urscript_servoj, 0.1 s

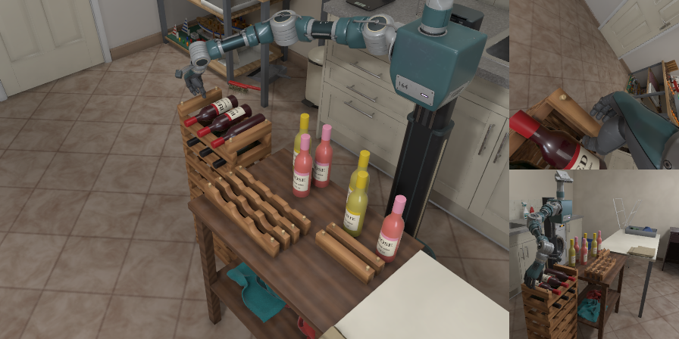R joints 60 73 -76 41 66 -68 59, 391 -743 114, -22 17 -96, 4 -98 -19, 40, tips 15 19 125, 21 74 126, 4 74 125, -13 74 121, -28 76 109. Torso joints 730. Base. Camera 1253 636 1146, -48 -57 -67, -76 65 -1
servoj([1.0502, 1.2709, -1.3294, 0.7227, 1.1463, -1.1951, 1.0334])
rq_move(150)
set_thumb([0.015, 0.019, 0.125])
set_index([0.021, 0.074, 0.126])
set_middle([0.004, 0.074, 0.125])
set_ring([-0.013, 0.074, 0.121])
set_little([-0.028, 0.076, 0.109])
set_torso([0.730])
set_base([0.000, 0.000, 0.0000])

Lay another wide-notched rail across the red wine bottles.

servoj([1.0548, 1.3410, -1.3210, 0.9334, 1.1148, -1.2262, 1.0895])
set_index([0.022, 0.075, 0.125])
set_ring([-0.013, 0.075, 0.122])
set_little([-0.028, 0.077, 0.109])
set_base([0.000, 0.000, 0.0002])
